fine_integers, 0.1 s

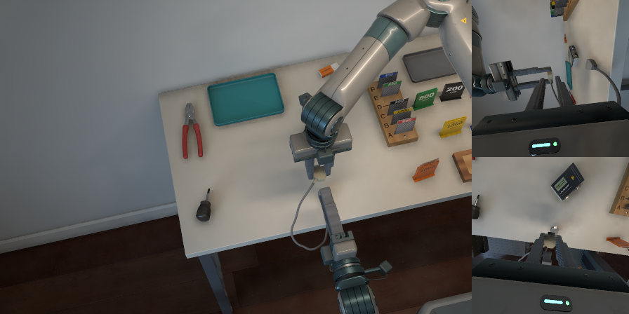R 449 -479 138, 0 0 -100, -100 0 0, 30. L 450 -414 132, 0 -100 0, 0 0 -100, 27. Camera 665 144 1473, -2 -47 -88, -98 20 -8
44949,-47879,13812,-22221,22188,38,2998,44984,-41441,13239,48,22257,-22164,2705

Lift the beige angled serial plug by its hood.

44945,-47914,13794,-22216,22182,53,1983,44968,-44653,13326,78,22476,-22040,2705
